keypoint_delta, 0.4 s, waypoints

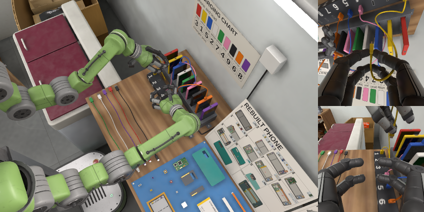R -11 1010 531, -42 45 79, 88 -2 48, 24, tips 18 -20 131, 18 20 131, -18 20 130, -18 -20 131. L 5 955 638, 71 70 5, -14 7 99, 1, tips 18 9 146, 18 -8 146, -18 -4 147, -18 5 147. Base. Camera 1172, -1 91 42, 100 2 0

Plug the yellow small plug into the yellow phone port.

R483511517526479532542479519i500500500m500500500r500500500 L537489517461516549470519561t500470480i500542468m500543464r500458466 B500500500
